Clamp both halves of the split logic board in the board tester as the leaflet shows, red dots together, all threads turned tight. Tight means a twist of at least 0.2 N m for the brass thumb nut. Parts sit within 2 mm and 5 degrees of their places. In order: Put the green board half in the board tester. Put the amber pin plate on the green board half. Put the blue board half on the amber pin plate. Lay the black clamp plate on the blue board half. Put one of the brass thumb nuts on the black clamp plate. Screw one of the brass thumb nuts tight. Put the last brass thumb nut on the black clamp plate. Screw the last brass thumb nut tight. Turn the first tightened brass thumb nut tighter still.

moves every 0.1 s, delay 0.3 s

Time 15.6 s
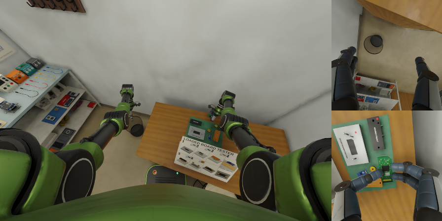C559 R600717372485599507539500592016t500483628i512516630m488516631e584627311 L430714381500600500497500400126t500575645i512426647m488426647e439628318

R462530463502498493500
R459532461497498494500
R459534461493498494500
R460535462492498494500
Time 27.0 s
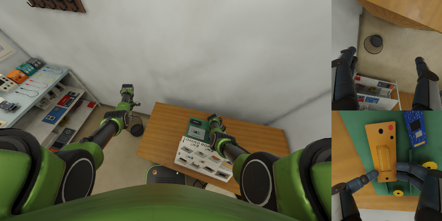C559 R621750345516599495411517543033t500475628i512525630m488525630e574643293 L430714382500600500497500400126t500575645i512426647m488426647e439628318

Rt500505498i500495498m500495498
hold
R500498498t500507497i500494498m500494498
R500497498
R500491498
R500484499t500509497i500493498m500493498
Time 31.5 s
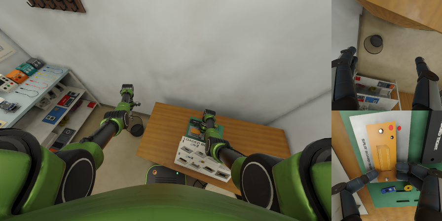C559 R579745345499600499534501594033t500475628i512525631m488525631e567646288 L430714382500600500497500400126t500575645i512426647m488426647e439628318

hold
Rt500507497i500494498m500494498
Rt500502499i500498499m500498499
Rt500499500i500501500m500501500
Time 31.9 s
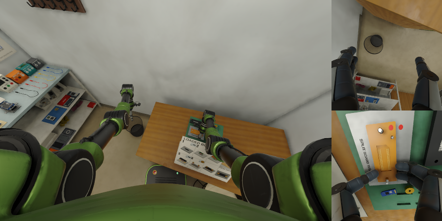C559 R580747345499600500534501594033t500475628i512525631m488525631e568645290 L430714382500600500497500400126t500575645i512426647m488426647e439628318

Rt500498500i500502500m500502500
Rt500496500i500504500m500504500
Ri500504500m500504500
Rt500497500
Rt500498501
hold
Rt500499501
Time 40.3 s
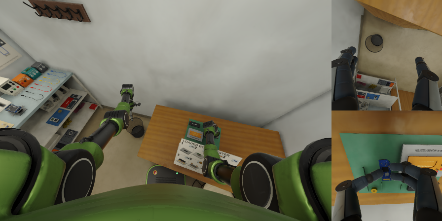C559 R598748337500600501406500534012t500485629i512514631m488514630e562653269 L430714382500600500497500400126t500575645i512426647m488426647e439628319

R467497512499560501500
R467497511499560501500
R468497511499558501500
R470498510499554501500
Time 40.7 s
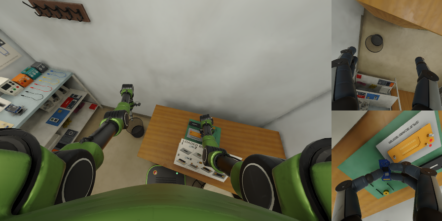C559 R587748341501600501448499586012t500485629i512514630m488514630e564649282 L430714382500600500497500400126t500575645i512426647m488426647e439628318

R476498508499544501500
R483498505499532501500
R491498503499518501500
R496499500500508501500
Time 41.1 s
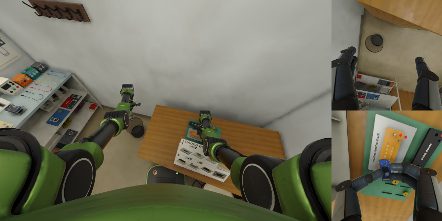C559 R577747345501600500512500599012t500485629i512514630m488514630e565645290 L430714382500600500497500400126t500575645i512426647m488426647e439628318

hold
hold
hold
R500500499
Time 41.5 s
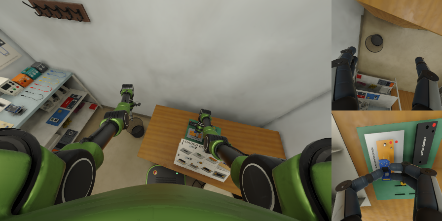C559 R573747347500600499533501594012t500485629i512514630m488514630e565645291 L430714381500600500497500400126t500575645i512426647m488426647e439628318

R500505499e501503504 L500504498e500502503
R500513499e501512504 L500512498e500511503
R500521499e501520504 L500521498e500518504
R500525499e501523504 L500525499e500522504
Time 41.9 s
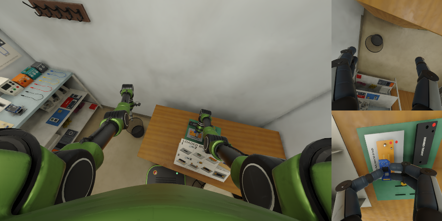C559 R573747347500600499534501594012t500485629i512514630m488514630e565645292 L430714382500600500497500400126t500575645i512426647m488426647e439628318

R500523500e500525502 L500523499e500523503
R500516499e500518502 L500516499e500517502
Re500509502
hold
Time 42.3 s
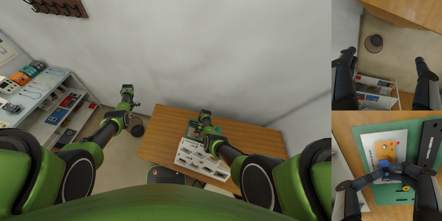C559 R573747347500600499533501594012t500485629i512513630m488514630e565644292 L430714381500600500497500400126t500575645i512426647m488426647e439628318

hold
R500503500500501503500
R500506502501501505500
R500507502503501505500
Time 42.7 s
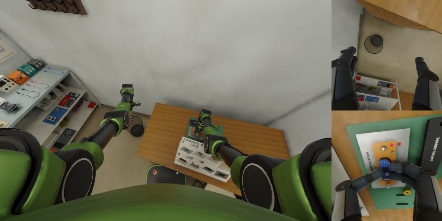C559 R573747347500600499533501594012t500485629i512513630m488513630e565645291 L430714382500600500497500400126t500575645i512426647m488426647e439628318

R500505500504501504500
R500503498
R500502498502500501500t500505497m500497499
hold
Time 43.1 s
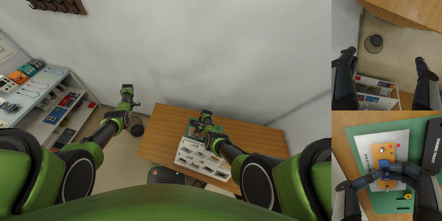C559 R573749347495600502534500594012t500485629i512513630m488513630e567643293 L430714381500600500497500400126t500575645i512426647m488426647e439628318

R500501498
R501501497
hold
R501501497500500499500
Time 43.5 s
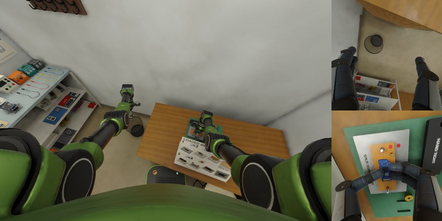C559 R573750348494600503535499594012t500485628i512514631m488514630e567644293 L430714382500600500497500400126t500575645i512426647m488426647e439628319

R500501497499500497500
R500502497498500496500
R500502498497500496500
R500502498497500497500
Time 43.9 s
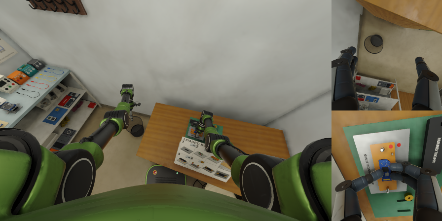C559 R574750347495600503535499594012t500485628i512514631m488514630e567644292 L430714382500600500497500400126t500575645i512426647m488426647e439628318

R500502498496500499500
R500502499496500500500
R500502499496500501500t500504499i500496499m500497499
Rt500501500i500499500m500499500
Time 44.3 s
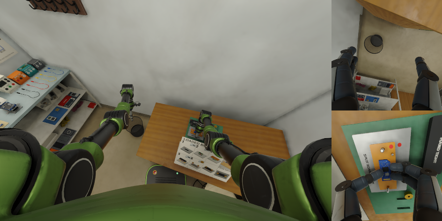C559 R574750347499600500535501594012t500485628i512514630m488514630e567642296 L430714382500600500497500400126t500575645i512426647m488426647e439628319

Rt500499500i500501501m500501501
Rt500498500i500503501m500503501
Rt500497500i500505501m500505501
hold
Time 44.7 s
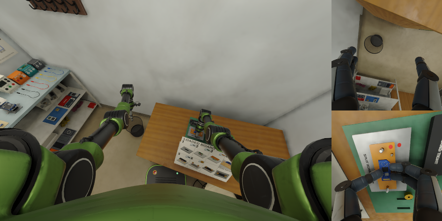C559 R574750348498600496535504594013t500484628i512513630m488513630e568638302 L430714382500600500497500400126t500575645i512426647m488426647e439628319

hold
Rt500498501i500505502m500505502
Rt500498501m500505503
Rt500498501i500505502m500505503
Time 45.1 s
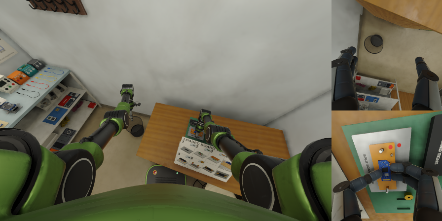C559 R574750348498600496535504594017t500482627i512516629m488516629e568638302 L430714382500600500497500400126t500575645i512426647m488426647e439628319

hold
Rt500498501i500504502m500505503
Ri500503502
Ri500503503
Rm500504504
Rt500498502m500504504
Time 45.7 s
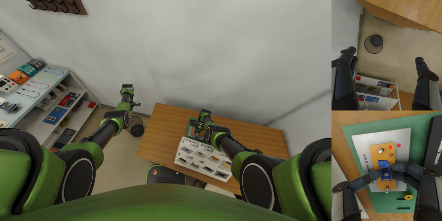C559 R574750348498600496535504594020t500481627i512519629m488518629e568638302 L430714382500600500497500400126t500575645i512426647m488426647e439628319

R500501496
R500496496
R499490497m500505503
R493488501501500500500i500501502
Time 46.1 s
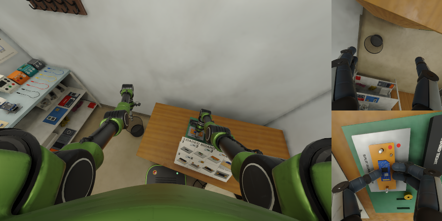C559 R574750348498600496535504594020t500481628i512519630m488518630e568638302 L430714382500600500497500400126t500575645i512426647m488426647e439628319

R486488507502499499500t500501499i500499499
R481494510503499499500t500501499m500498498
R481499510503499499500t500501500
R486505508t500500501
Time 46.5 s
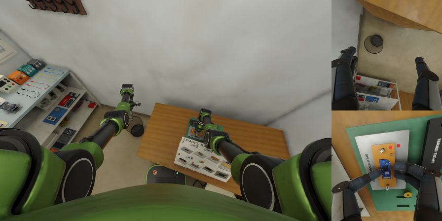C559 R571747348498600497534503594025t500480629i512520632m488522633e565642296 L430714382500600500497500400126t500575645i512426647m488426647e439628318

R493508503
R498507501
hold
hold
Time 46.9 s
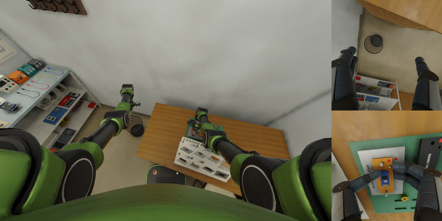C559 R567748351499600500534501594023t500480629i512519631m488520631e564640299 L430714382500600500497500400126t500575645i512426647m488426647e439628318

hold
hold
hold
R500500499
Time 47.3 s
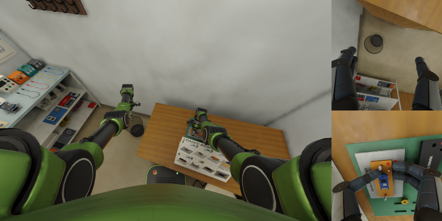C559 R566749352499600500534501594023t500480629i512519631m488520631e564639301 L430714381500600500497500400126t500575645i512426647m488426647e439628318

R500501499
R501501499
R502500498
Rt500499501
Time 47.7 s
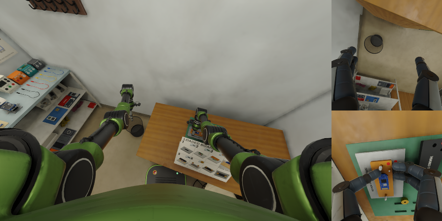C559 R566749352499600500534501594023t500480629i512519631m488520631e564638302 L430714382500600500497500400126t500575645i512426647m488426647e439628318

R502500498
R502500498
R503500497
hold
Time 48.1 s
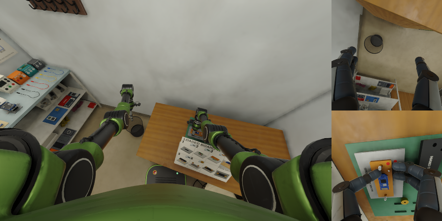C559 R567750352499600499534501594022t500480629i512519631m488520631e565638303 L430714382500600500497500400126t500575645i512426647m488426647e439628318

Rt500498501
hold
hold
Rt500498502
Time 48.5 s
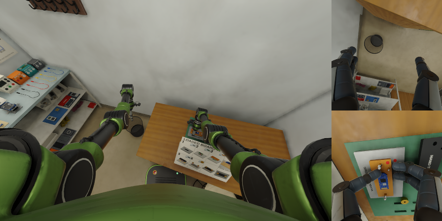C559 R567750352499600499534501594022t500480629i512519631m488520631e565638303 L430714382500600500497500400126t500575645i512426647m488426647e439628318

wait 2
R500492498
R501484499t500493502i500504500m500503500
R502475504501500499500t500485500i500512499m500512499
R505469512t500489499i500512500
R508463525502499499500m500508500
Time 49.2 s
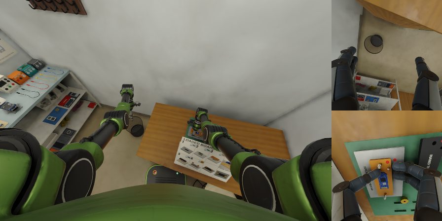C559 R567748351499600499534501594026t500478631i512520631m488520631e564640299 L430714381500600500497500400126t500575645i512426647m488426647e439628318

R512459536t500499499
R514456544502499500500
R515456546502500500500
R515457545502500500500
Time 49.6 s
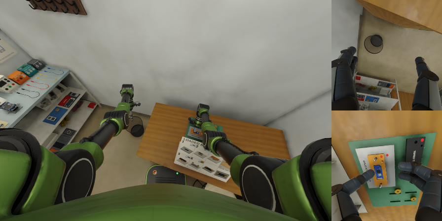C559 R570736359500600501533499594047t500467630i512531631m488531631e564641298 L430714382500600500497500400126t500575645i512426647m488426647e439628319

R514459542502500500500
R511466532502500500500
R508474523
R504485511
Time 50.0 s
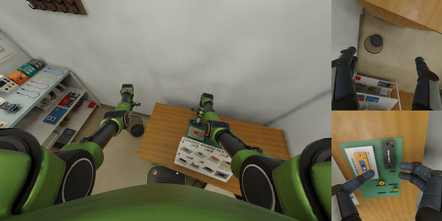C559 R575722375500600503533497594047t500467629i512532631m488531631e567631310 L430714381500600500497500400126t500575645i512426647m488426647e439628318

hold
hold
hold
hold
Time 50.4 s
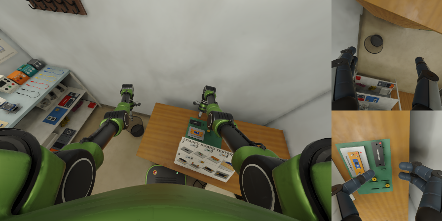C559 R577715381500600505533496594047t500467629i512532631m488531631e569626316 L430714381500600500497500400126t500575645i512426647m488426647e439628318

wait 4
R500500497e499502501 L500500498e500499503
R500505497e499507501 L500505498e500504503
R500514497e500514501 L500514498e500512503
R500522499e500518504 L500522498e500517505
R500530499e500518507 L500530499e499519507
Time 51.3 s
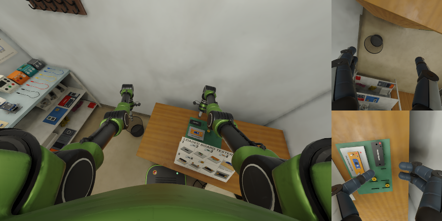C559 R577715381500600505533496594047t500467629i512532631m488531631e569627315 L430714381500600500497500400126t500575645i512426647m488426647e439628318

R500531499e501519508 L500532499e499520508
R500531499e500520507 L500531499e499520507
R500527498e500524504 L500527498e500524503
R499526498e500525503 L500525498e500525503
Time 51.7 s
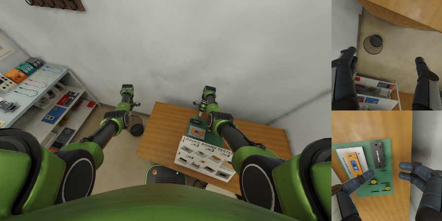C559 R577716381500600505533496594047t500467629i512532631m488531631e569627316 L430715382500600500497500400126t500575645i512426647m488426647e439628319

R499526497e500525503 L500526497e500525503
R499526498e500523504 L500526498e500523504
R500525498e500524503 L500526498e500523503
R500522499e500526500 L500522499e500525501
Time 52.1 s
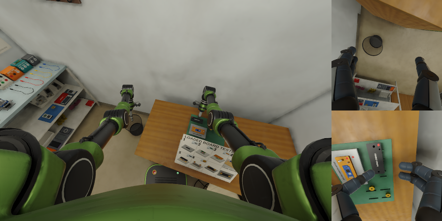C559 R577717381500600505533496594047t500467629i512532631m488531631e569626316 L430715381500600500497500400126t500575645i512426647m488426647e439628319

R500517498e499528497 L500517498e500526499
hold
hold
hold
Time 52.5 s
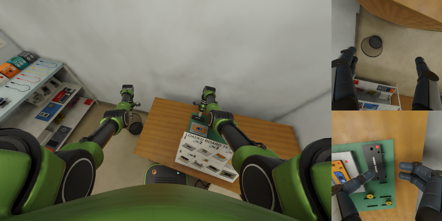C559 R577716381500600505533496594047t500467629i512532631m488531631e569627316 L430715381500600500497500400126t500575645i512426647m488426647e439628318

hold
hold
hold
hold
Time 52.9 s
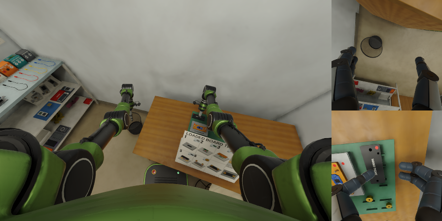C559 R577715381500600505533495594047t500467629i512532631m488531631e569627315 L430713381500600500497500400126t500575645i512426647m488426647e439628318

hold
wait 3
R499503493499499500500
R498506487498499500500
R497510480497499500500
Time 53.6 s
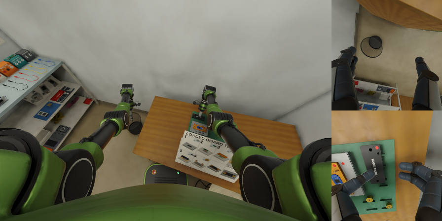C559 R577715381500600505533495594047t500467629i512532631m488531631e569627315 L430714381500600500497500400126t500575645i512426647m488426647e439628318

R497512478497499500500
R497512482497499500500
R498511488
R499509494
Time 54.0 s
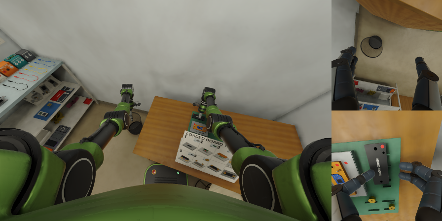C559 R576718376500600502532498595047t500467629i512532631m488531631e568630312 L430714381500600500497500400126t500575645i512426647m488426647e439628318

R500508497
R500505498
hold
hold
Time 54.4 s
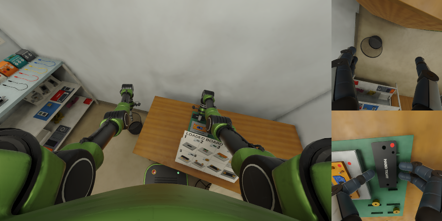C559 R576722373500600500531500595047t500467629i512532631m488531631e568630312 L430714381500600500497500400126t500575645i512426647m488426647e439628318

hold
Rt500505500i500495500m500495500
hold
Rt500505500i500495500m500495500
Rt500505500i500495500m500495500
